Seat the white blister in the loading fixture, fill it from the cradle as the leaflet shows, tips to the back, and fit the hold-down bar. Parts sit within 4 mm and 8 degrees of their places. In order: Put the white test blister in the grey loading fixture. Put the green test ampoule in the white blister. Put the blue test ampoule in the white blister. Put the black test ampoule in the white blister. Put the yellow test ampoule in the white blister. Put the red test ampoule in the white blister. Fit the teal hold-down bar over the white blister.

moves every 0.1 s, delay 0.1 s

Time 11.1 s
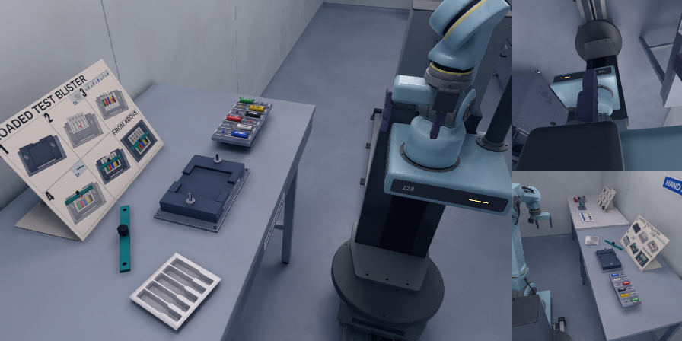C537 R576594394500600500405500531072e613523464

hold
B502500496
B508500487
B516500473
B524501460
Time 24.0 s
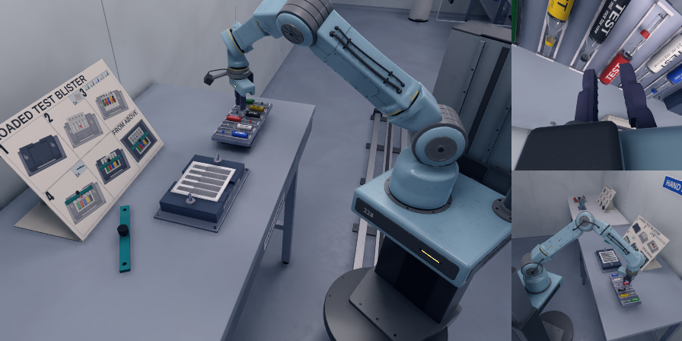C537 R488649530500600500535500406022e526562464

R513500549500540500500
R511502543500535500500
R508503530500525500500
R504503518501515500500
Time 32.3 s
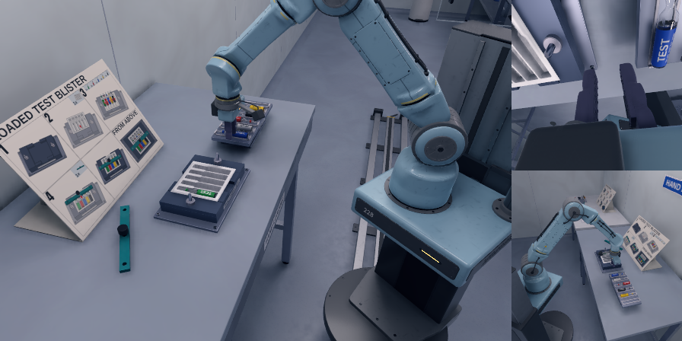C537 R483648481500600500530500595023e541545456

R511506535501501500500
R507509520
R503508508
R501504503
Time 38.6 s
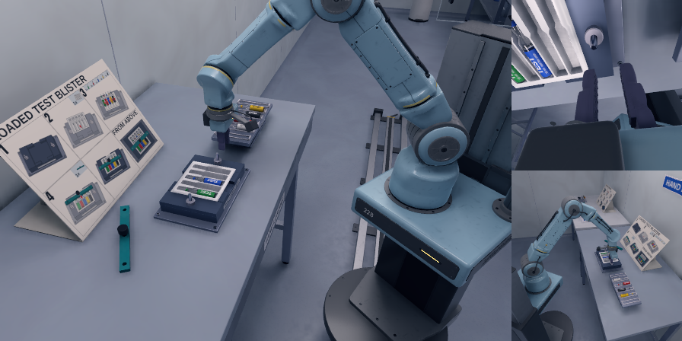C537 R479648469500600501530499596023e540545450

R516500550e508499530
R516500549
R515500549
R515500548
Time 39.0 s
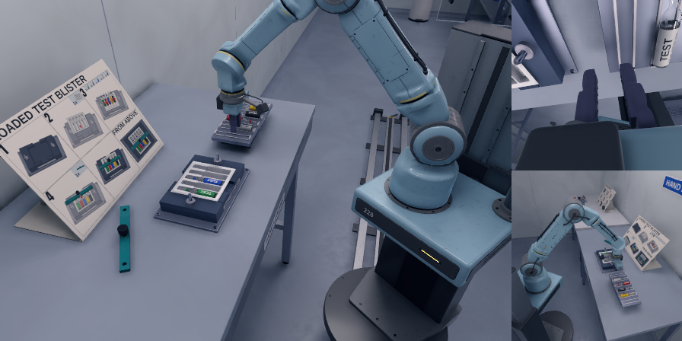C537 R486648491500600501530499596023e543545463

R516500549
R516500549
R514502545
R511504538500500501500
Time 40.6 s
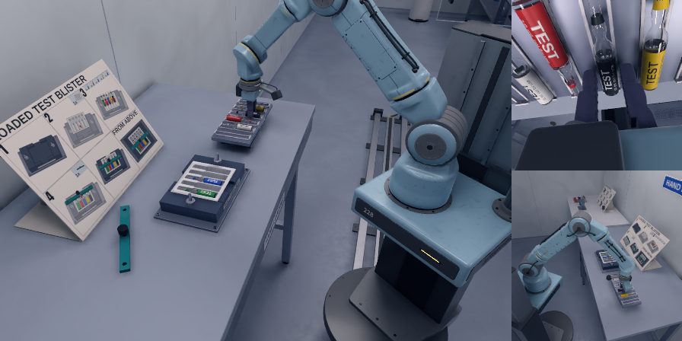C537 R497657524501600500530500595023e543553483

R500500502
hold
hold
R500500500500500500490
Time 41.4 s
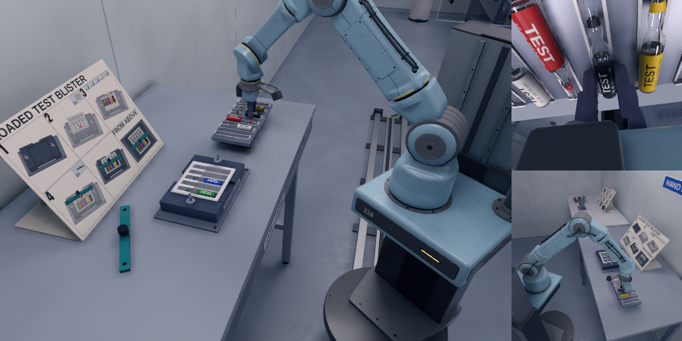C537 R497657525501600500530500595017e543553483

R500500500500500500495
hold
hold
R500492499
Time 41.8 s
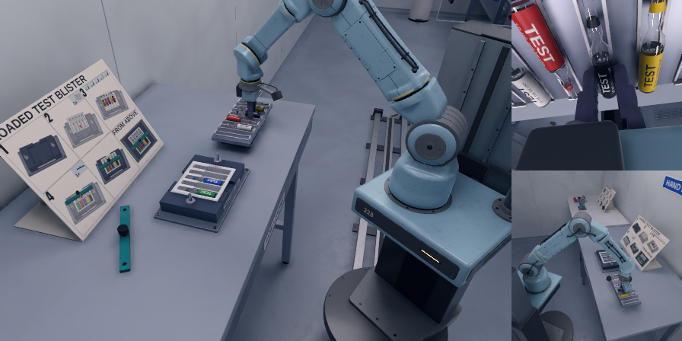C537 R497657525501600500530500595017e543553483

R499484497
R496477486
R491476472
R487483459
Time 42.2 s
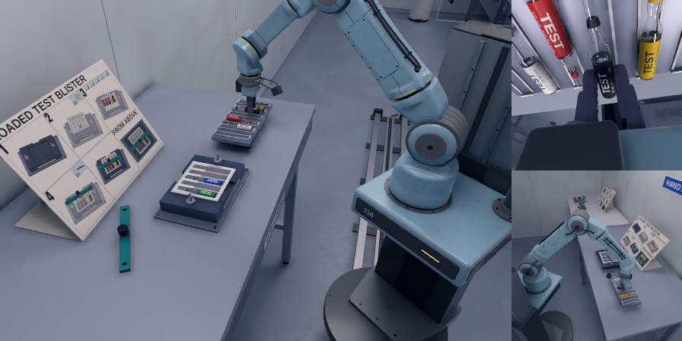C537 R496652522501600500531500595016e545550480

R484494452
R483500449499499500500
R483500449
R484500448
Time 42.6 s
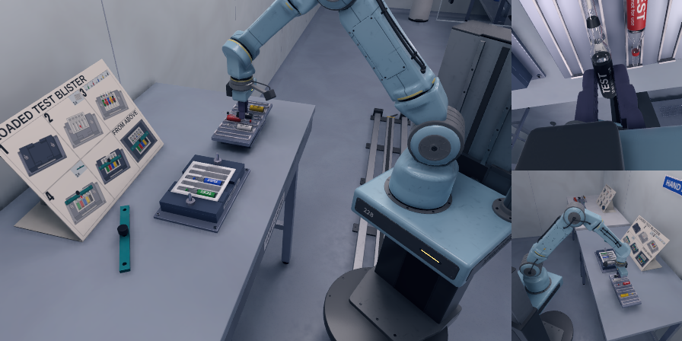C537 R490647503501600500530500595016e544545469

R484500449
R484500448
R484500449
R483501449
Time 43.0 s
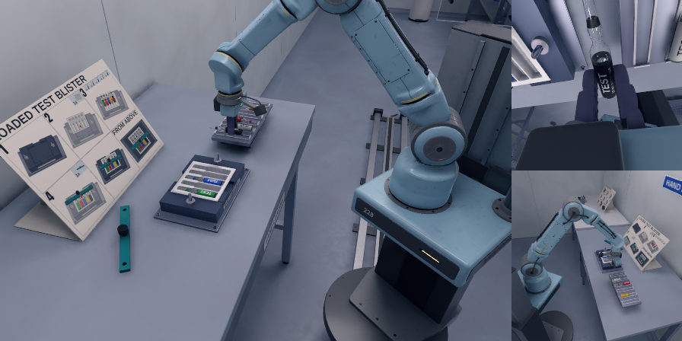C537 R483647480500600500530500595016e542544457

R484503451
R487513458
R490522469
R494521484
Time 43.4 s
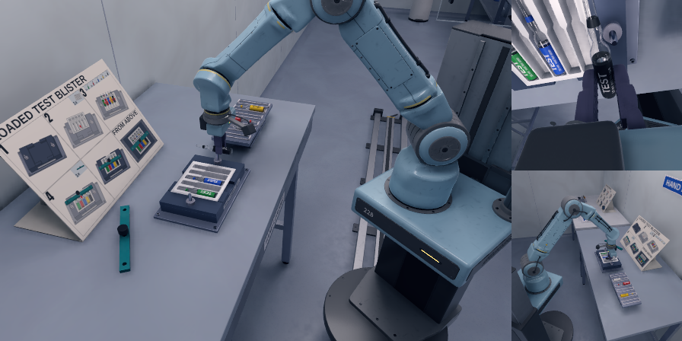C537 R476650459501600500530500595016e538546446

R498515494
R500508499
R500503500
hold
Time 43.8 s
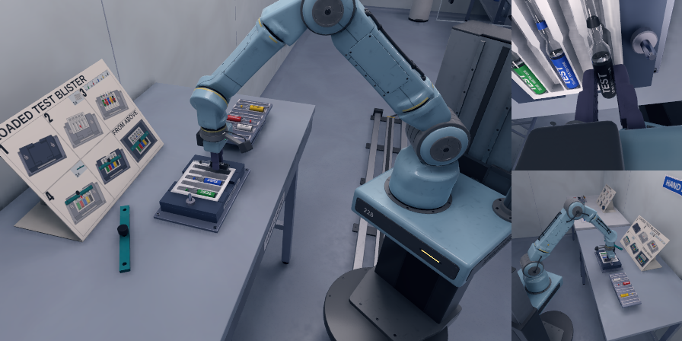C537 R475657455500600500530500595016e534550444

hold
R500504500
R500508500501500500500
R500509501
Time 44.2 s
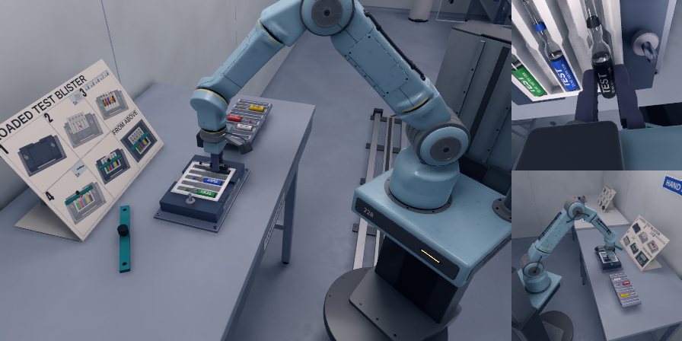C537 R475658455500600500530500595017e533550444

R500506500
hold
hold
hold
hold
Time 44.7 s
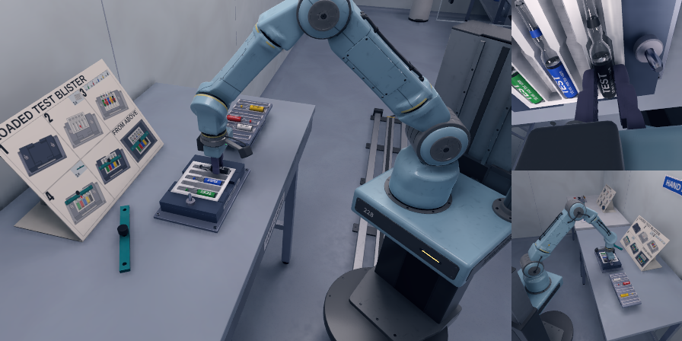C537 R475660455500600501530499595016e532552444

R500500500500500500510
R500500500500500500506
hold
hold
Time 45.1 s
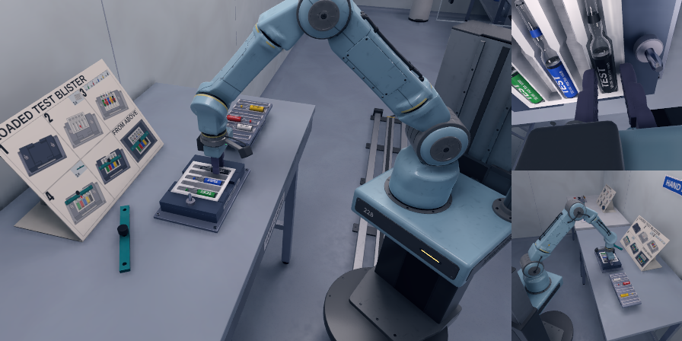C537 R475660455500600501530499595023e532552444

R500496500
R500490501
R502481506
R506473516
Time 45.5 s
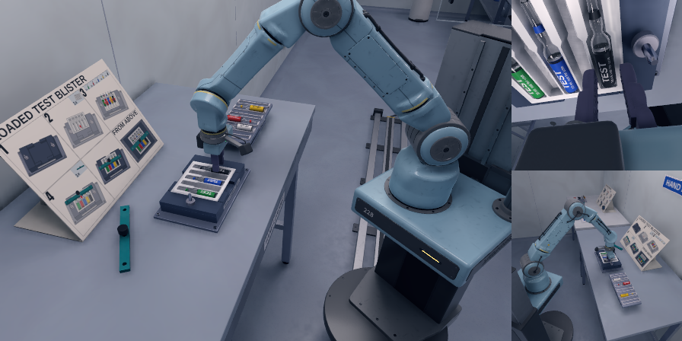C537 R475657455501600501530499595023e533551444

R510474529
R513485541
R514496547
R515499548
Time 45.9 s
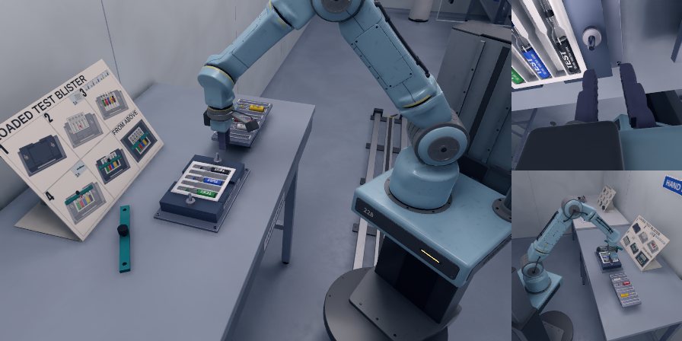C537 R479649470500600501530499595023e539545449

R516500548
R516500549
R515500549
R515500548
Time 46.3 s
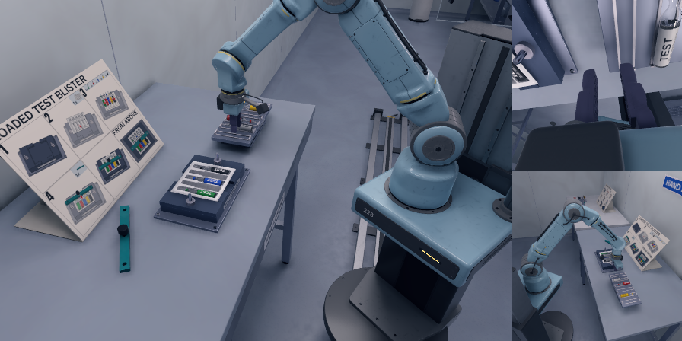C537 R486648491500600500530499595023e542545461

R516501549
R515500548
R515500548
R516500549500500501500
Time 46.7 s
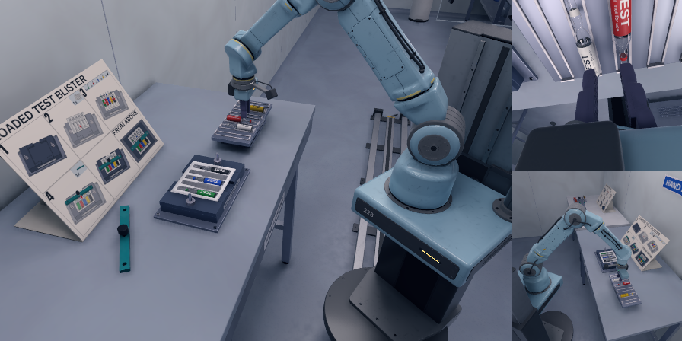C537 R493648512500600500530500595023e544547472

R515501546
R513503541
R510506531
R506509518
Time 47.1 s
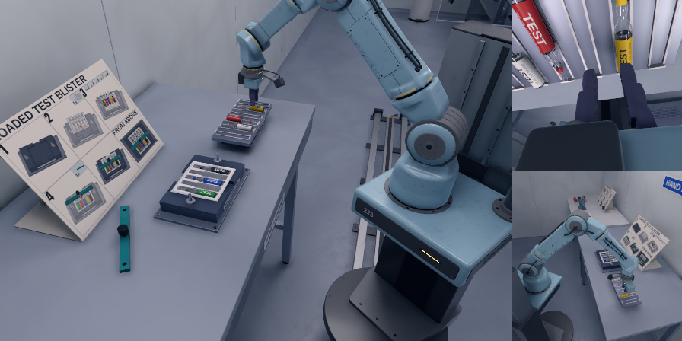C537 R499650531500600500530500596023e547550483

R502507507
R500504502
hold
hold
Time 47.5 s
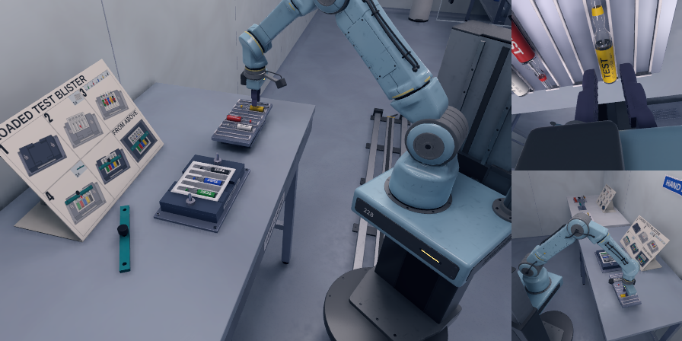C537 R500652534500600500530500595023e547552487

hold
R500507500
R500514500500500499500
R500514500
R500509500
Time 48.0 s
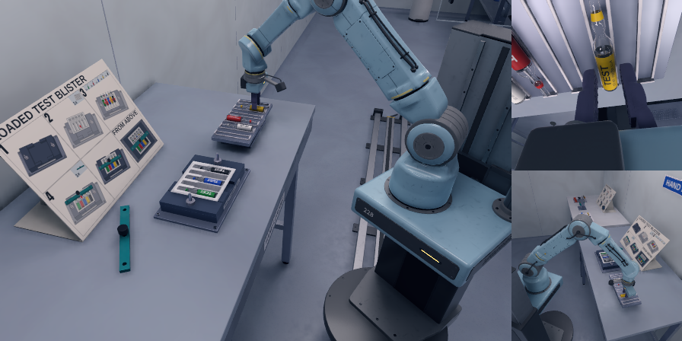C537 R500656534501600500530500595023e545554487

R501505501
R500502502
R500500502
hold
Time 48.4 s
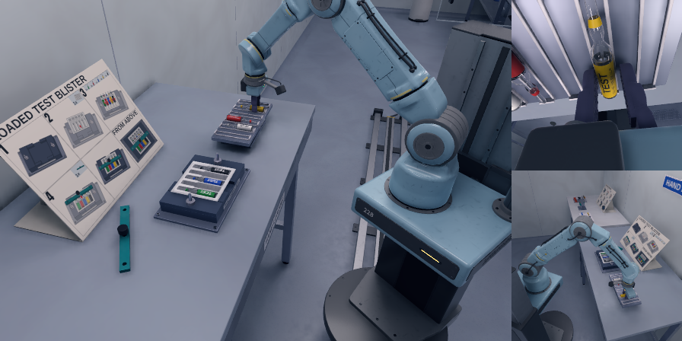C537 R500658534501600500530500595023e544555488

hold
R500500500500500500490
hold
hold
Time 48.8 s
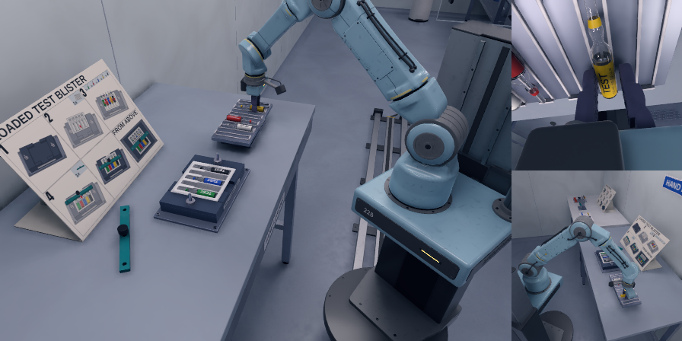C537 R500658535501600500530500595018e545555488

hold
hold
R500500500500500500495
hold
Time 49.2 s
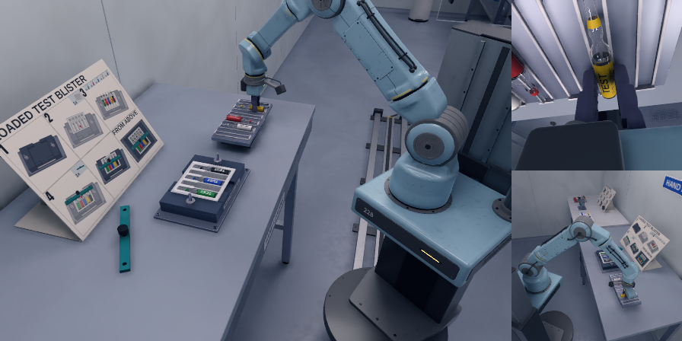C537 R500658535501600500530500595017e545555488

hold
R500492500
R499483497e508491497
R495476484
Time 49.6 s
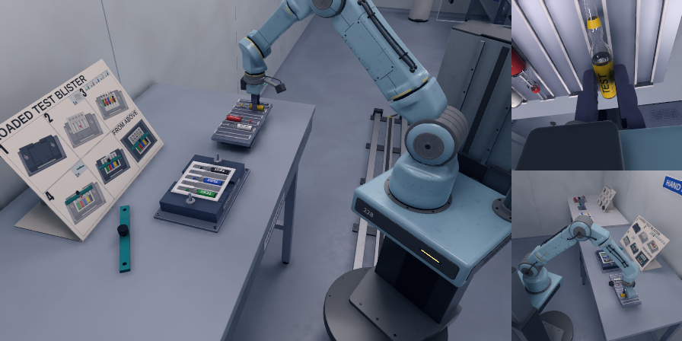C537 R500655535500600500530500595017e545555488

R491476469
R486484456
R484494449
R483500447
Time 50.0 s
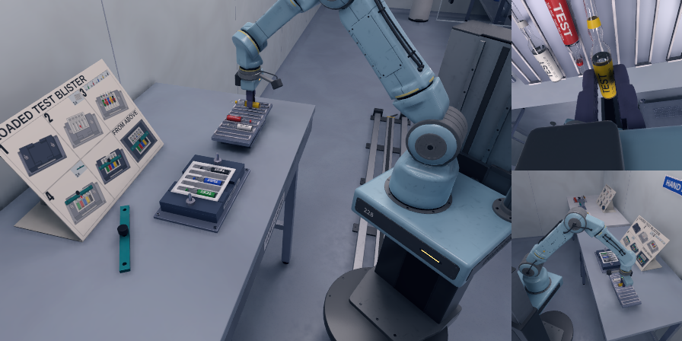C537 R496647520500600500530499595017e547548480

R483500447499500500500
R484500447
R484500448
R483500446
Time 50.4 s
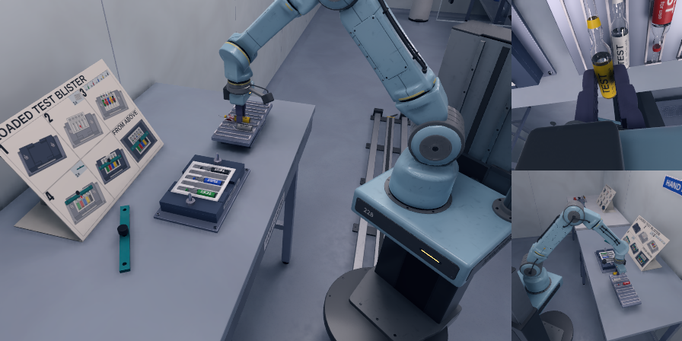C537 R488647497500600500530500595017e544545467

R483500446
R483500447
R483500448
R483500447
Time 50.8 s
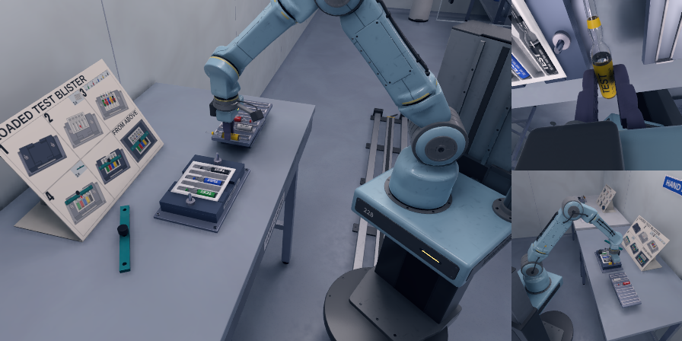C537 R481647473500600500530500595017e541544455

R484502448
R486512456
R489522466
R493523481
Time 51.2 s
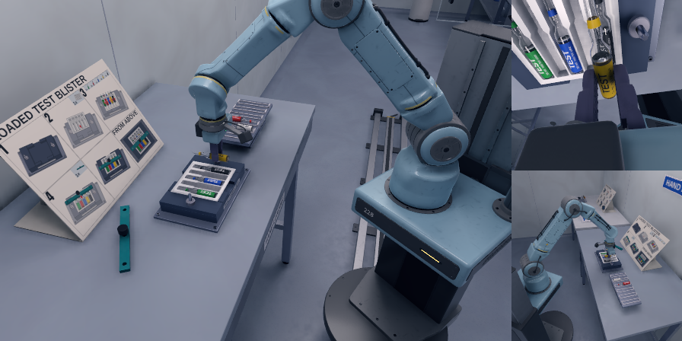C537 R474651453501600500530500595017e537547444

R497517493
R500509499
hold
hold
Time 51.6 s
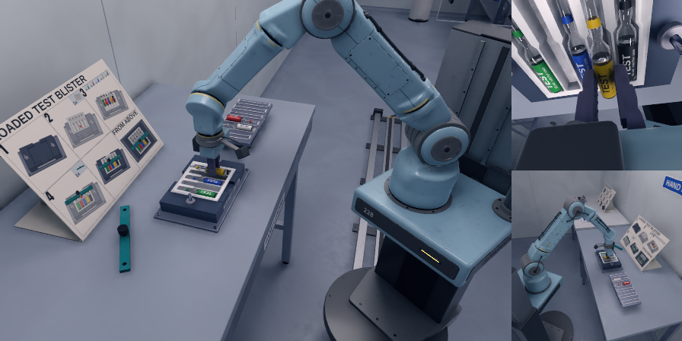C537 R473657449500600500530500595017e533551441

hold
R500504500
R500508500
R500506500501500500500
hold
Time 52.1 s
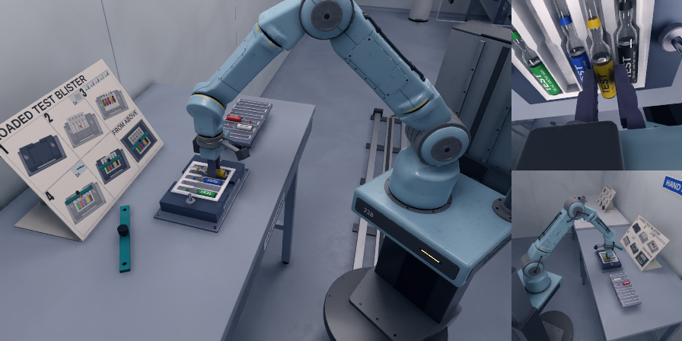C537 R473658449500600500530500595017e532551441

hold
hold
R500501500500500500510
R500500500500500500506
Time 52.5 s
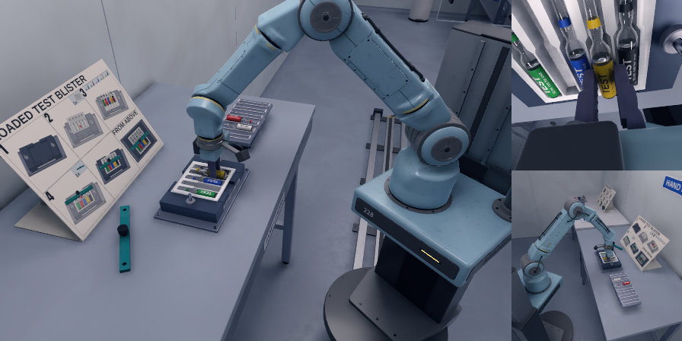C537 R473659449500600501530499595017e532552441

R500500500
hold
R500499500
R500492500
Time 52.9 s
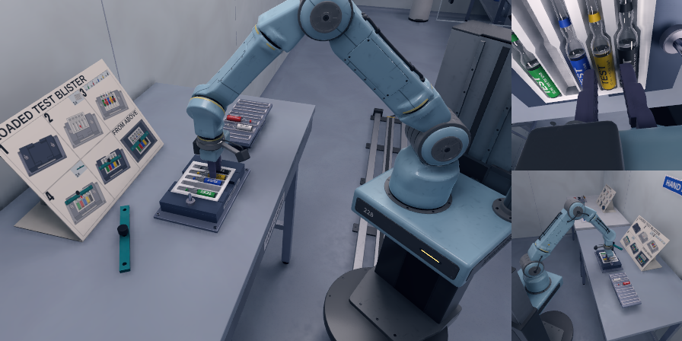C537 R473659449500600501530499595023e532552441

R501484503
R503477516
R505476532
R507484545
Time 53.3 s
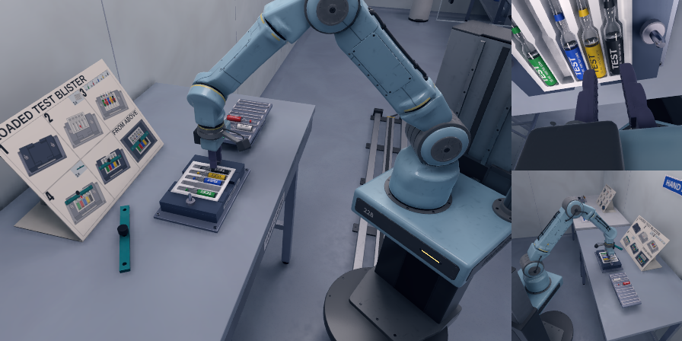C537 R474651454500600501530499595023e535549442

R508494551
R508499554
R509500554
R509500554
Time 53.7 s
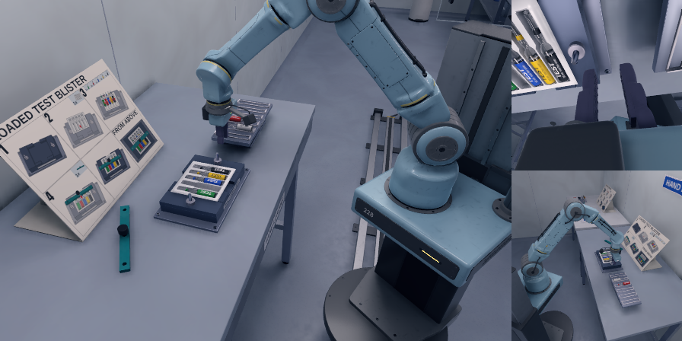C537 R478648477500600500530500595023e538547453

R509501554
R509501554
R508500553
R508502549
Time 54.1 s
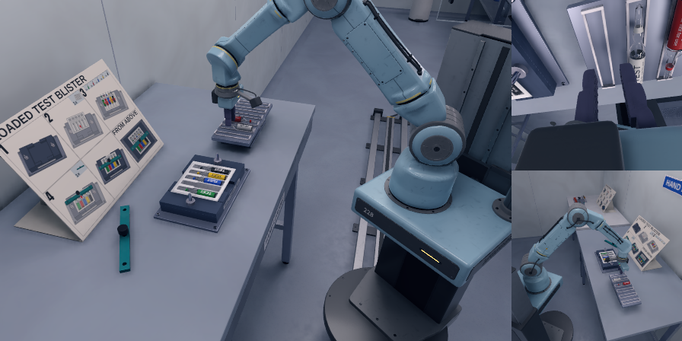C537 R482649500500600500530500595023e539549466

R507505544
R505507529
R503509515
R500506505500500501500
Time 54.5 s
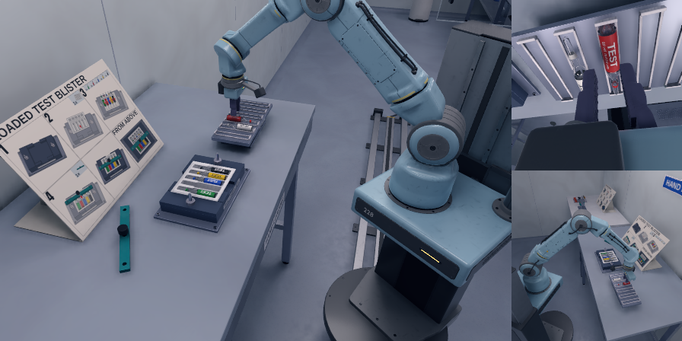C537 R484651516500600500530500595023e539553476

R500502502
hold
hold
R500507500500500499500
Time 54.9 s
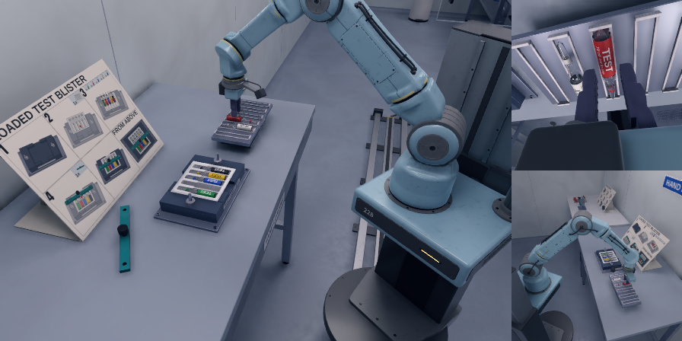C537 R484652517500600500530500595023e539554478

R500514500
R499514500
R500509500
R501504501
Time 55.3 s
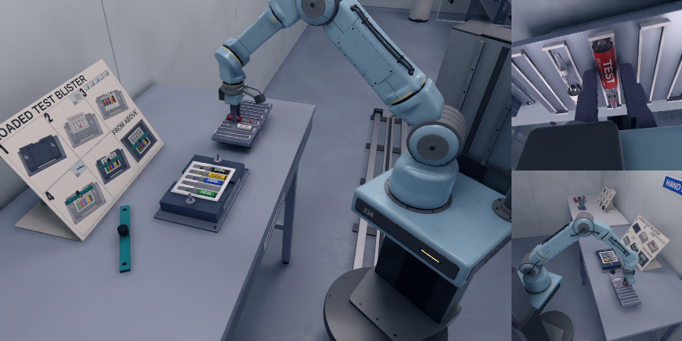C537 R484657517501600500530500595023e537556478

R501502502
hold
hold
R500499500500500500490
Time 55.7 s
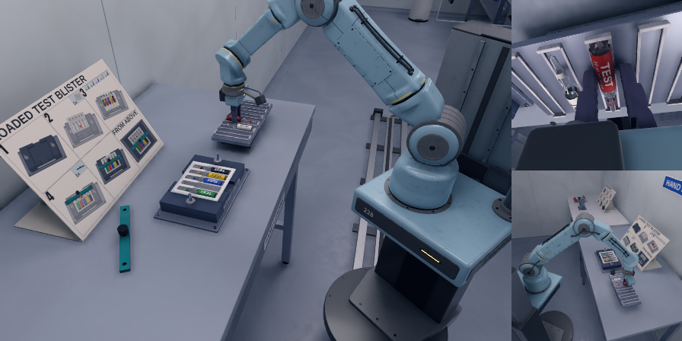C537 R485658518501600500530500595023e537557479

hold
hold
hold
hold
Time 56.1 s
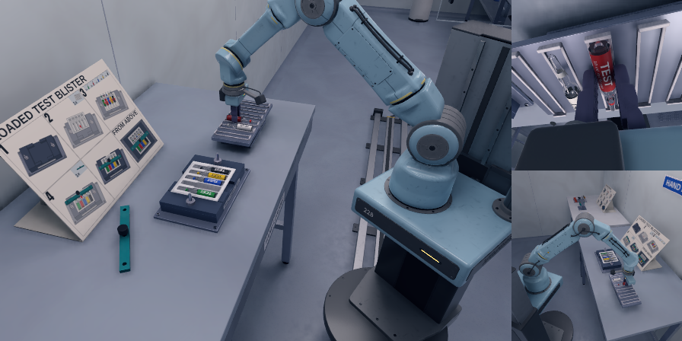C537 R485657518501600500530500595017e537557479

R500500500500500500495
hold
hold
R500493500
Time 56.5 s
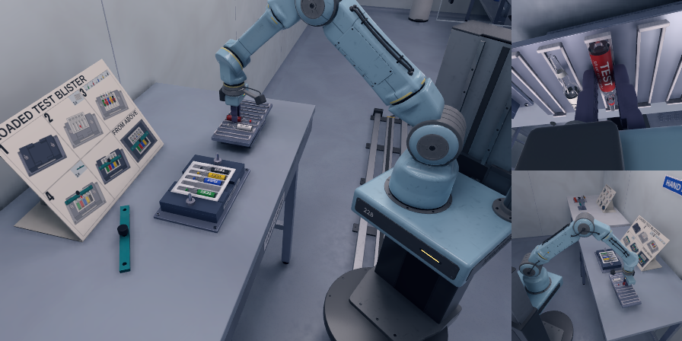C537 R485657518501600500530500595017e537557479

R499484498500498500500
R498477488500486500500
R496477477500473500500
R495484469500464500500
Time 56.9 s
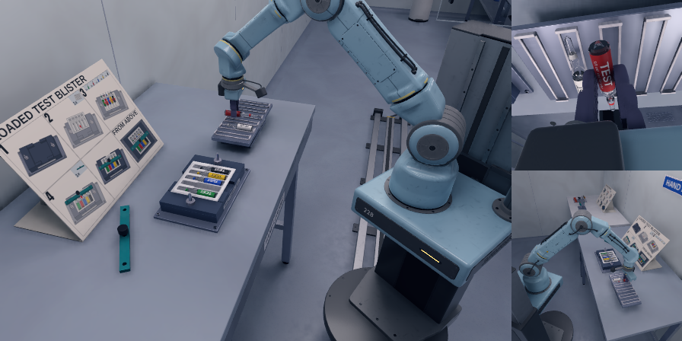C537 R484650514500600500516500599016e539554477

R494493465500459500500
R493499464500457500500
R493500463500456500500
R493500464500457500500
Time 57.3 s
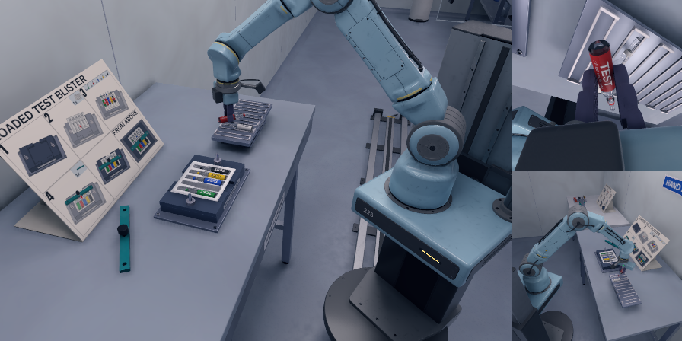C537 R481647499500600500455500589016e542549474

R494500464500457500500
R494500464499457500500e502498499
R494500463499457500500
R493500464500457500500
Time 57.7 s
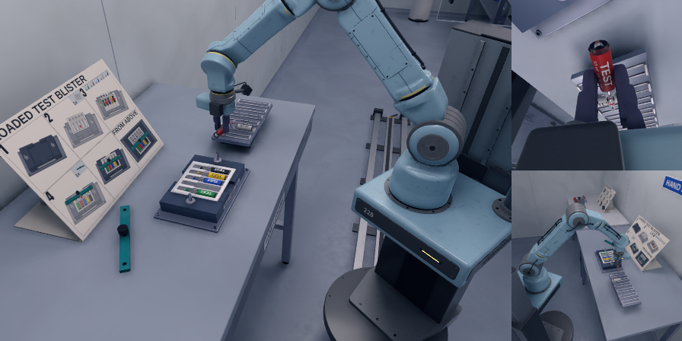C537 R478647483500600500410500543016e543548472

R493499463500457500500
R493500463500457500500
R494500463500456500500
R493500463500456500500
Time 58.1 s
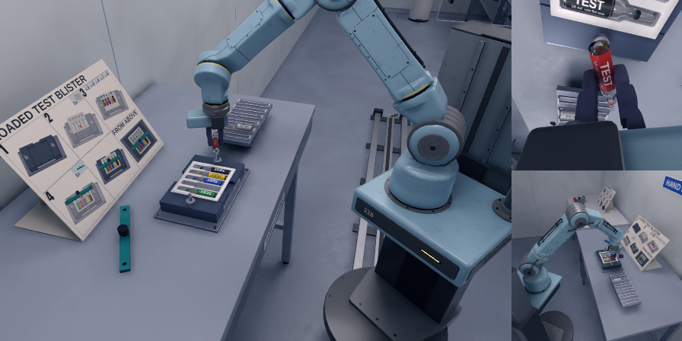C537 R475647467500600500402500479016e542548470

R493500463499456500500
R494502464499457500500
R494504466500459500500
R494513469500463500500
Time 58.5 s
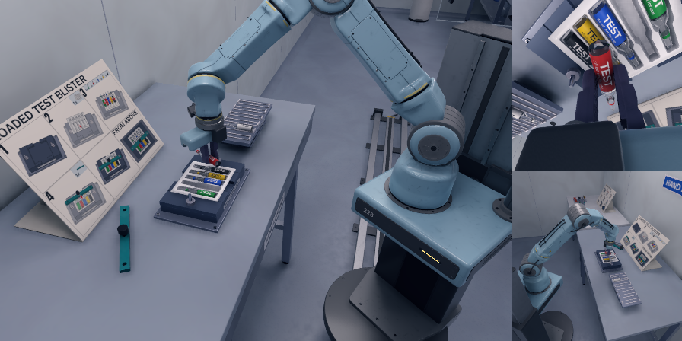C537 R472648451500600500436500423016e538550468

R495521474500469500500
R497521484500481500500
R499515494499493500500
R500509499
